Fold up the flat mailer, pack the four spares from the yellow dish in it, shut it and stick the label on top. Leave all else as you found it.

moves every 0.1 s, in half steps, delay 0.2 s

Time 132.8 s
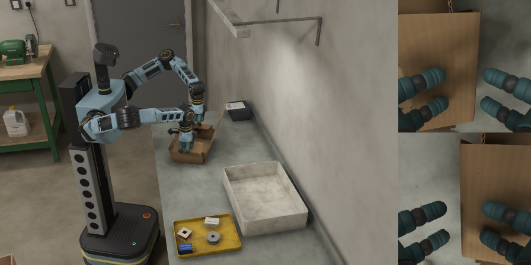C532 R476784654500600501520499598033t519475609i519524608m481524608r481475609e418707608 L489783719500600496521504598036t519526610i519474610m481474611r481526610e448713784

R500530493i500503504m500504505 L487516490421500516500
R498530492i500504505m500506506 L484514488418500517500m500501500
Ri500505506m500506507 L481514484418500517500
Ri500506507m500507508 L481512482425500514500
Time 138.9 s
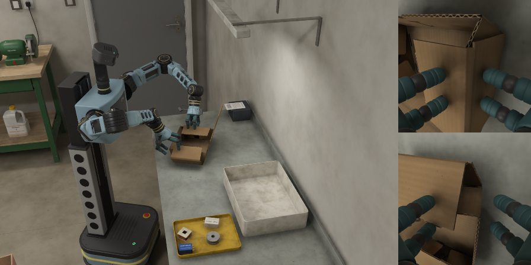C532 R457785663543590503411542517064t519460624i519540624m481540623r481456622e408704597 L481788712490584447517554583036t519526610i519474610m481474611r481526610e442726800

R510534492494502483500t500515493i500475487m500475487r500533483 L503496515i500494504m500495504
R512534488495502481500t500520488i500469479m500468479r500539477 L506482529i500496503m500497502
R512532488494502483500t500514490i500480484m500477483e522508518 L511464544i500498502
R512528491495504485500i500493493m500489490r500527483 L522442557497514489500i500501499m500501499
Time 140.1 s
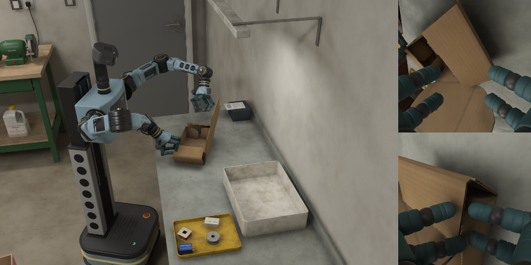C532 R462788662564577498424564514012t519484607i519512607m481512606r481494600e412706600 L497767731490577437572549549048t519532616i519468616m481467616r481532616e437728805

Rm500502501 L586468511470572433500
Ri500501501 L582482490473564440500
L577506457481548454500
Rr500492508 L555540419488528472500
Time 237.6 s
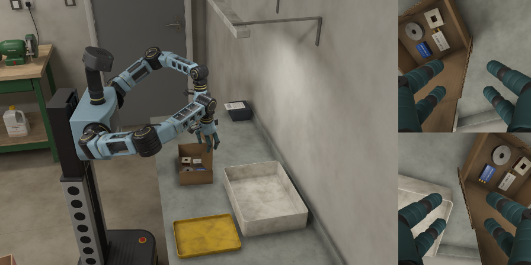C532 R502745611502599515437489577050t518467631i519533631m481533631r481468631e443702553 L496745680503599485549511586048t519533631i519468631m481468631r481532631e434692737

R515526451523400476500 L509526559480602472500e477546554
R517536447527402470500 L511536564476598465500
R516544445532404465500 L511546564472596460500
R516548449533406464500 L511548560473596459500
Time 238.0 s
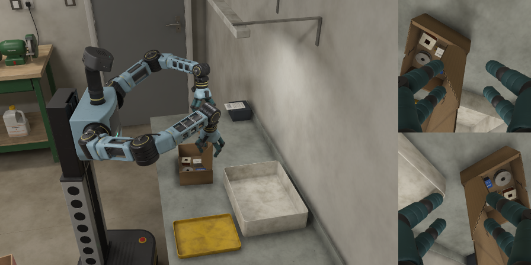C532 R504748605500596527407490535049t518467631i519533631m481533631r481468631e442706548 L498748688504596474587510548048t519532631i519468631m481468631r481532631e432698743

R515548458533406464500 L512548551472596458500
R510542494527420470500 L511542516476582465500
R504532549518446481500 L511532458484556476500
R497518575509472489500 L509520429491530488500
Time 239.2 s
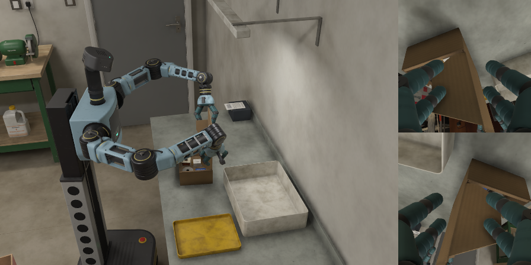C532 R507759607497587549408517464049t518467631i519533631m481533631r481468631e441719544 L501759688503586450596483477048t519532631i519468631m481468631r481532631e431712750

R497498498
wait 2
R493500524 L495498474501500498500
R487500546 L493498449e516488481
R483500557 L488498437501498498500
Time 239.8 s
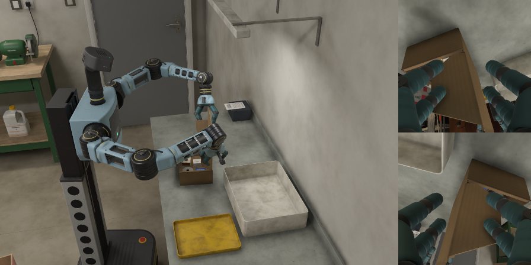C532 R507759608497587549408517464049t518467631i519533631m481533631r481468631e441719544 L502759687503586450596483477048t519532631i519468631m481468631r481532631e431712749

R476502549502500501500 L483500446
R462504529 L466504464
R448510513 L449508479
R440516499 L441516491
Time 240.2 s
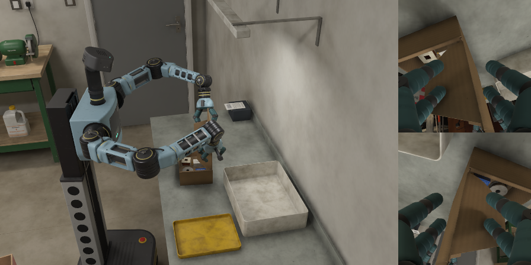C532 R505759615496587550408517464049t518467631i519533631m481533631r481468631e442719546 L500759678504587450596483477048t519532631i519468631m481468631r481532631e433710747

R439522497e473504463 L440522495500500500500
R445530495m500499501 L445532495
R451536497500498500500 L449538496m500500501
R457542498 L455542497
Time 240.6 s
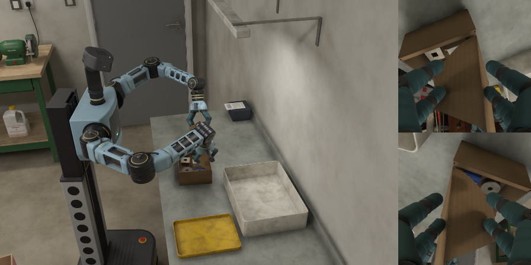C532 R495762616497587550408517464049t518467631i519533631m481533631r481467631e438720541 L491762677505587450596482478048t519532631i519468631m481468631r481533631e429711751

R462544498r500501499 L462544498r500498500
R469544498r500502499 L469544498
R473542498 L473542498
R479538497m500499499r500504500 L479538497r500496500
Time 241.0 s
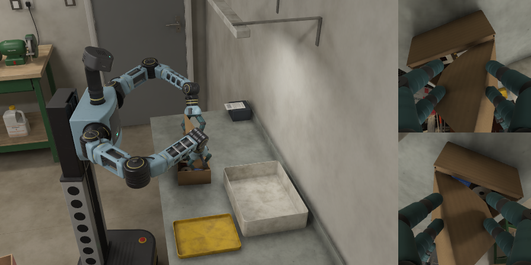C532 R489769615497587550408517464049t518467631i519533631m481533632r481465631e435722536 L484769676504587450596482478048t519532631i519468631m481467632r481535631e425713755

R484532500 L483532497m500501499r500495500
R491520499r500504500 L489522498r500495500
R495510501m500498499
R497504501r500503500 Lm500502500r500496500
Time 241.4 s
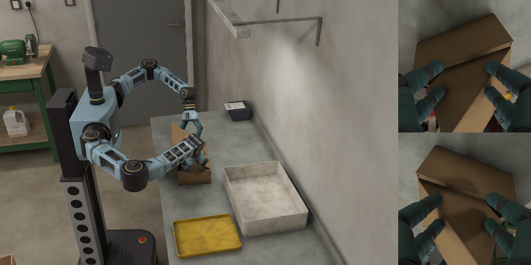C532 R485775615497587550409517463049t518467631i519533631m481533631r481467631e433725534 L481775676504587450596482477048t519532631i519468631m481466631r481534631e424715756

Lm500502500
Rm500497500 Lr500496500
hold
R497482494495504501500t500488500i500512500m500511500r500488501 L507494511m500503499
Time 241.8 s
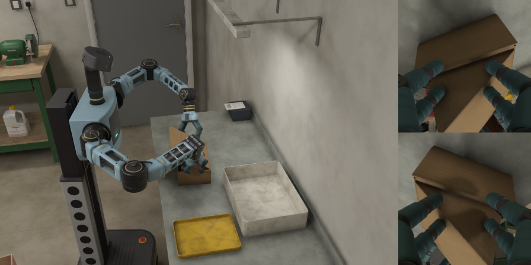C532 R485776615496587550409517463049t518467631i519533631m481533631r481468631e432725534 L481776676504587450596482477048t519532631i519468631m481466631r481532631e424716756

R494452483485508503500t500478500i500522500m500524500r500475500 L520480533
R483426481476514505500m500527499r500475500 L538470541502498501500
R465416484472516504500m500518498r500486499 L555466533504494505500m500501500
R444422500473514503500m500504499r500496499 L568472510506488506500m500499501
R427436510477512500500m500497500r500501500 L578480486508486507500r500501500e560480445
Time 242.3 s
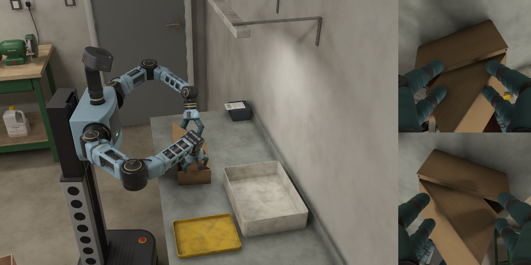C532 R484770613497590544407514466085t518449632i519550631m481552632r481449632e432722534 L484774680504587450596483477048t519532631i519468631m481469630r481531631e423715756

R416448520480510498500m500496501e496460502 L580488471508484507500r500503500
R410454526482510499500r500504501e499458506 L580490466509482508500
R408456530484510500500 L578490462509480508500
R408456534484510500500 L575492459509480508500
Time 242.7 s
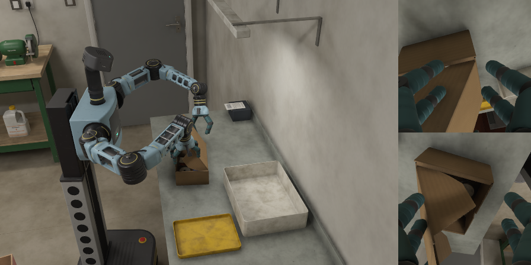C532 R474759614500595531404509472093t518445631i519554631m481556631r481443631e431715533 L496770680503589454598488483048t519532631i519468631m481468631r481530631e432713749

R415462542482510499500r500503500 L565496448509480505500
R423468556480512498500r500503500 L550502434508482502500
R437476575480514498500r500503500 L529508424505482499500
R452486590479516499500 L509512417505484496500
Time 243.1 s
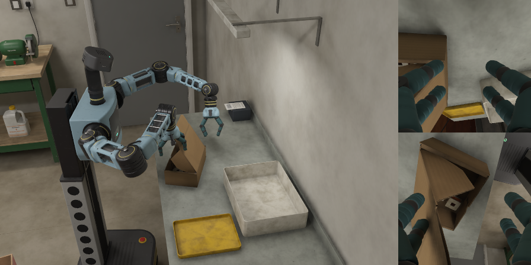C532 R458751620504598520403508478093t518445631i519554631m481555631r481445631e434705538 L510769672503591459600494495048t519532631i519468631m481468631r481532631e444711732

R467494599479518499500 L494516415504484493500
R474500603479520499500 L485516415504486493500
R481502587483516497500 L485514431503488495500
R487500553r500501501 L489508456
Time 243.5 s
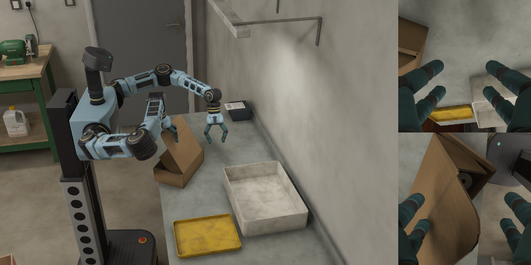C532 R451749634506600507401507487093t518445631i519554631m481554631r481447631e443697557 L512772658508593463600493504048t519532631i519468631m481468631r481532631e447710724

R492500521r500500501
hold
hold
hold
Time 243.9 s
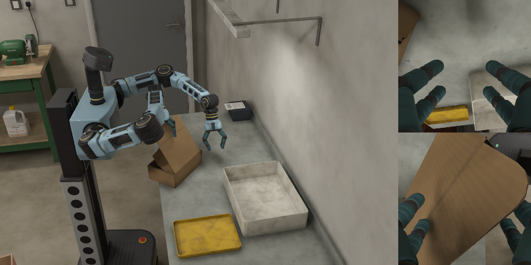C532 R449749643507600500401507492093t518445631i519554631m481554631r481446631e445695567 L511773651511593464599491508048t519532631i519468631m481468631r481532631e448710721

R494470503r500501500 L494504494500512500500
R489438507 L491508488500524500500
R476408514r500500499e483456518 L490512482500534500500
R464400521500504500500 L489512480498538499500
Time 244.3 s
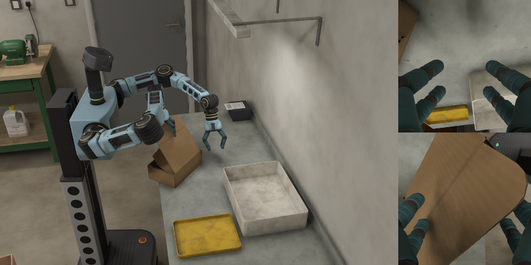C532 R449747643507600501401507492093t518445631i519554631m481554631r481446632e444693567 L511774650510593464600491505048t519532631i519468631m481468631r481532631e449711720

R454424531500524500500 L487514478498538499500
R452456539500548500500r500499500 L487514478498538499500
R451482543499566502500 L486516480500536500500
R451492543500574500500 L488516481500536500500
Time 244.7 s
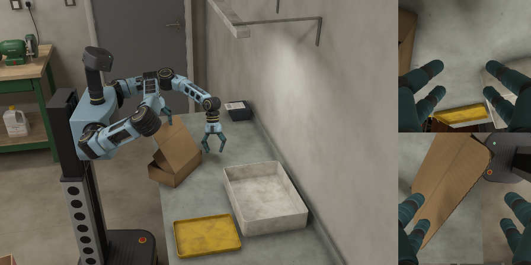C532 R444733646507600501400507496093t518445631i519554631m481554631r481446631e442687570 L510776647503593462599491486048t519532631i519468631m481468631r481532631e450713718

R450500542500574500500 L488514481500536500500
R445510537502568501500 L489514484501536498500
R433542528502548501500 L485516486501536498500
R421576516 L483518490501534498500
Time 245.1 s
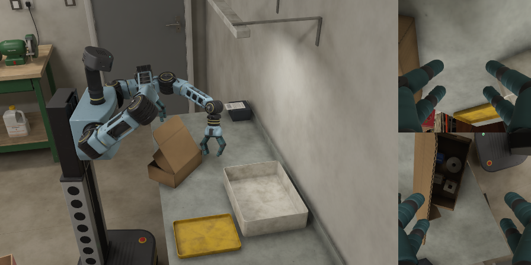C532 R436731654507600497407508535093t518445631i519554631m481554631r481445631e438680579 L508778644495592462593491465048t519532631i519468631m481468631r481532631e451717713

R429612502 L472528497500524500500
R446632494 L464538506
R466644487 L469532509
R477646484
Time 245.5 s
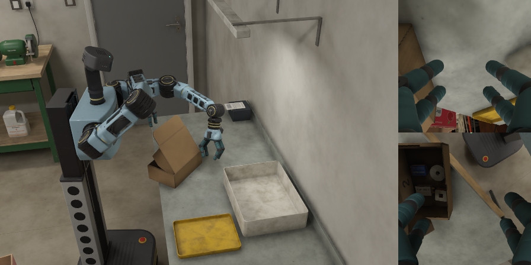C532 R425741657507600496416508554093t518445631i519554631m481554631r481445631e437678586 L505782642488593464585491448048t519532631i519468631m481468631r481532631e452720709

R482648483
R487648483
R493648484
R501640487
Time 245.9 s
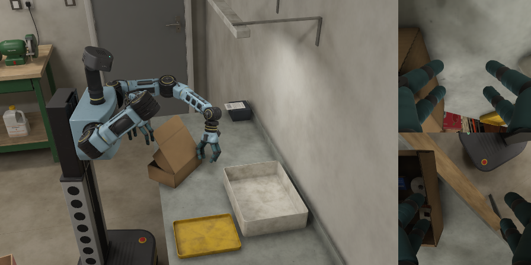C532 R420766655506600496416507554093t518445631i519554631m481554631r481445631e440683591 L501786644487593464584491446048t519532631i519468631m481468631r481532631e451721713

R502598489
R501550494
hold
hold
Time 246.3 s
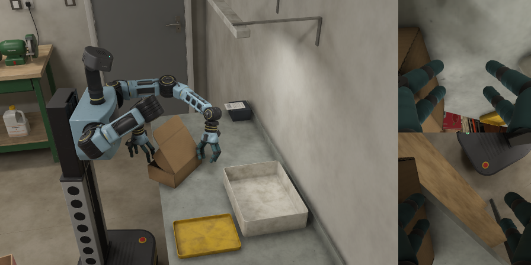C532 R420790653506600496416507553093t518445631i519554631m481554631r481445631e443692599 L501786644487593465584491446048t519532631i519468631m481468631r481532631e451721713

hold
hold
R508500495500502500500
R517500491 L499498497
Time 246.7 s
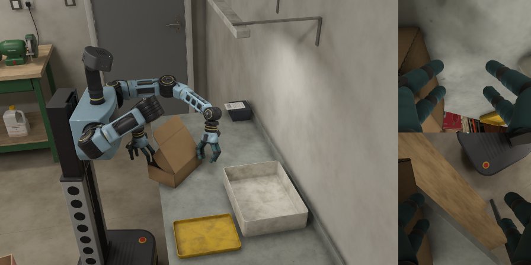C532 R420791653506600496416507554093t518445631i519554631m481554631r481445631e443692599 L501786644487593465584491446048t519532631i519468631m481468631r481532631e451721713

R521500484500498500500 L502498501500498500500
R520498477500492500500 L506498506500494500500
R521500464500484500500 L514500515500484500500
R527500453500476500500 L522500525500476500500
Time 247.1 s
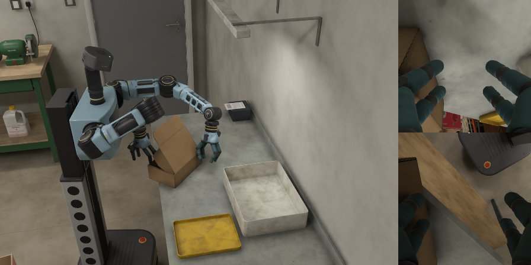C532 R423791652506600496416507553093t518445631i519554631m481554631r481445631e444692597 L502786644487593464584491447048t519532631i519468631m481468631r481532631e451721713

R535500444500468500500 L531500534500466500500
R544498438500462500500 L536498542500462500500
R552498435500458500500 L537498547500458500500
R556500436498456499500 L535498551501458498500
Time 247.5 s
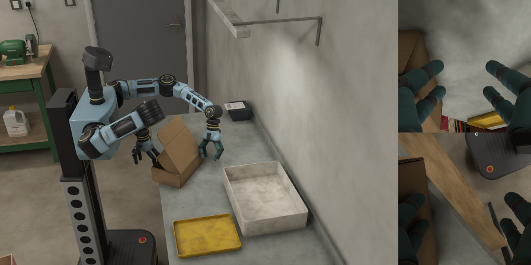C532 R429791643506600498408506538092t518447631i519554631m481554631r481445631e445691586 L507786649493592463592491462048t519532631i519468631m481468631r481532631e451721716

R562500439499456497500 L531500553501458498500e493490528
R563500444499458497500 L527498553501458498500e489484531
R561498452500462500500 L522498553500460500500
R555498458498466499500 L516498547500464500500
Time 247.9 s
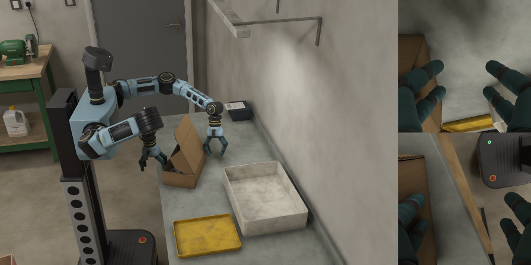C532 R438791634507600499402507517091t518447632i519554631m481554631r481445631e445691575 L512786657502593462598491483048t519532631i519468631m481468631r481532631e450720720

R546500469498472499500t501497499 L512498539500472500500
R533498480498478499500e494500478 L507498527500480500500
R505494487 L512482507500488500500
R482480494500494500500t500497499 L518464485
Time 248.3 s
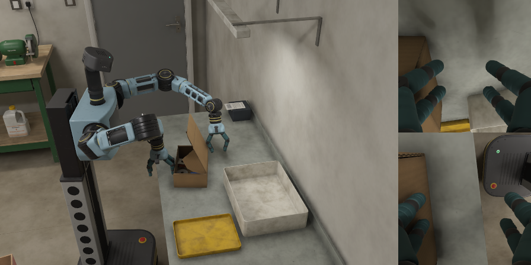C532 R447791627507600500400507496092t519446631i519554631m481554631r481445631e443692564 L516786665510593463600491504048t519532631i519468631m481468631r481532631e447717726

R472436504 L517452464
R473388514t499501500 L511452453
R480352523 L498460445
R485340529 L488468442
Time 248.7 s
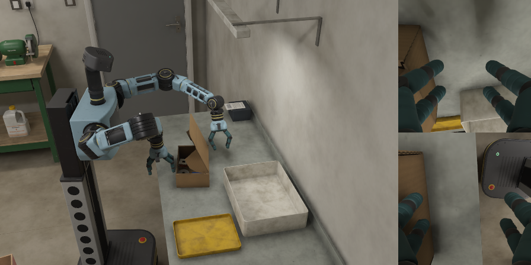C532 R445786626507600501400507494095t519444630i519554631m481554631r481445631e441690563 L519781662511593464599491507048t519532631i519468631m481468631r481532631e448716723

R497336533 L481472438
R504338537e466456503 L480478439
R510336538 L484484456
R510346538
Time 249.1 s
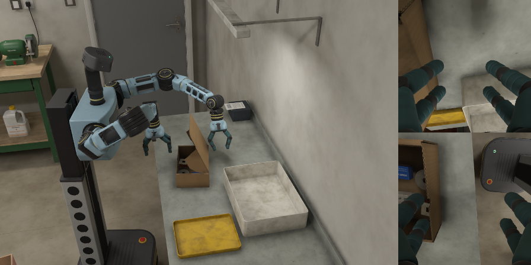C532 R444759631507600501400507494093t518445631i519554631m481554631r481445631e434681559 L517775652511593464599491507048t519532631i519468631m481468631r481532631e450713718

R506390529
R502440517
R499480506500500500500
hold
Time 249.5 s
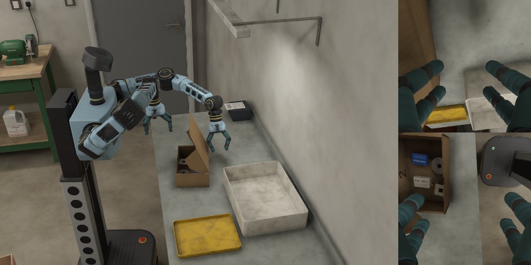C532 R446736637507600501400507493093t518445631i519554631m481554631r481445631e429675561 L516774648511593464599491507048t519532631i519468631m481468631r481532631e450712715

hold
R509506457506498501500t500507501i500494500m500494500r500506500 L501490531498506499500
R520514414514494504500t500514501i500488500m500488500r500512500 L504482565496512500500
R530520378520492505500t500513500i500488500m500488500r500512500 L507474590495516501500
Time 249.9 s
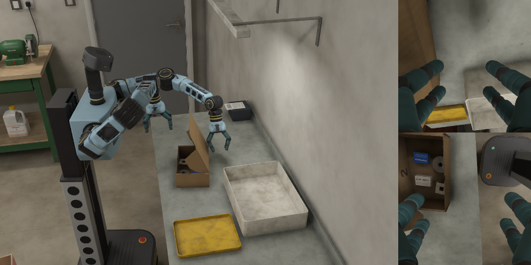C532 R446735636507600501400507493091t518447631i519554631m481553631r481446631e429675560 L516774649511592463599491506048t519532631i519468631m481468631r481532631e450712716

R533522366522492506500t500511500i500488500m500489500r500512500 L509474596495518501500
R537524366522492506500t500511500i500488500m500489500r500512500e440588369 L509472596495518501500
R543528372522492506500t500505500i500494500m500490500r500510500 L508472597495518501500
R558536386524490503500t500505500i500495500m500495500r500505500 L500472598493518500500
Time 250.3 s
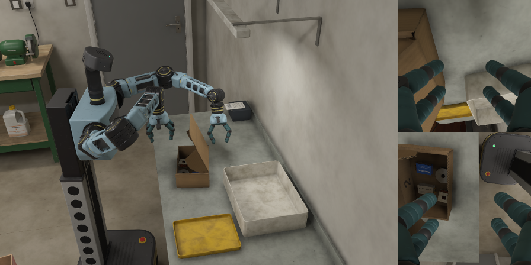C532 R451738618504599513401505490063t518461631i519541631m481541631r481459631e425684542 L518770662507591460600491498048t519532631i519468631m481468631r481532631e448713723

R573544399525488501500t500501500i500499500m500499500r500501500 L490476596493520500500
R591554421525484496500t500507499i500490499m500492499r500508499 L465480584492520498500
R603562440525484494500t500501500i500497500m500498500r500502500 L441484569493520496500
R611566457523482493500t500505499i500492499m500491499r500509499 L418486552495520492500
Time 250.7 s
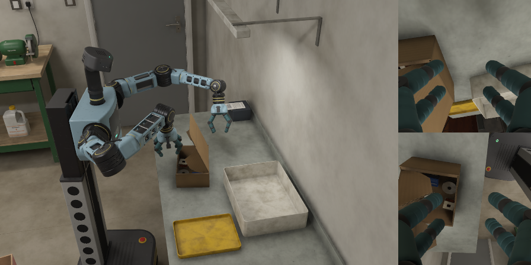C532 R463745598500595530402505483050t518468631i519534631m481534631r481467631e414702524 L517765680502589455599491486048t519532631i519468631m481468631r481532631e444714733

R614568468524484491500t500498500i500502500m500501500r500498500e538524515 L406490537495518492500e434494584
R615566478524482491500m500502500 L401492518493518491500e436496574
R611564493525484489500 L403496499493518491500
R583548537517488491500 L428496465
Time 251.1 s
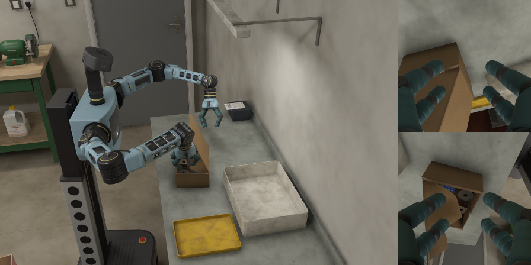C532 R479755593499591542404510475044t518470631i519530631m481529631r481471631e417707524 L505763687502588453596486477048t519532631i519468631m481468631r481532631e436713744

R550530576 L453498438
R523512576 L476498442
R507504548 L490498466499502502500
hold
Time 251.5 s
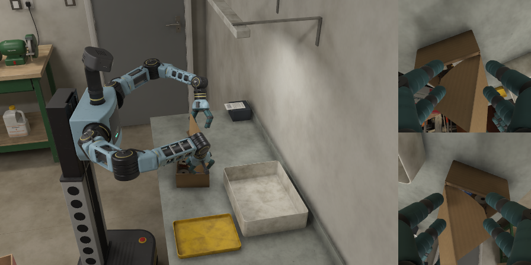C532 R493763600499587550406516470048t518468631i519532631m481532631r481468631e429709532 L494763680501587451594482471048t519532631i519468631m481468631r481532631e429713751

hold
L497500498
hold
R497500510 L497500489
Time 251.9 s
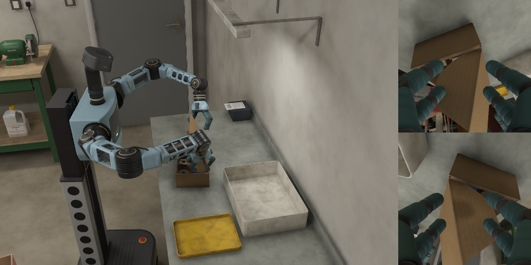C532 R493763603500587550406517470048t518468631i519532631m481532631r481468631e430709533 L493763679500587450594483471048t519532631i519468631m481468631r481532631e430713750

R491500527 L493500473
R486502540500502500500 L489500459
R483504541 L485502459
R477508531 L477508468
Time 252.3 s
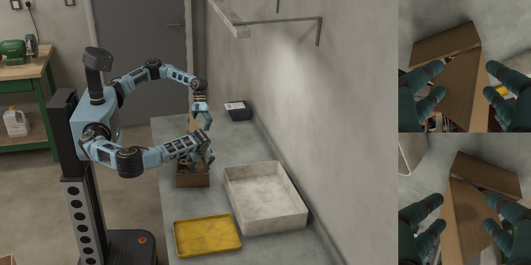C532 R492763606500587550406517470048t518468631i519532631m481532631r481468631e431709534 L493763675500587450594483470048t519532631i519468631m481468631r481532631e431712749

R467518517 L466518480
R458526508 L458528492
R457534502 L457534498
R462538501m500501500 L462538501
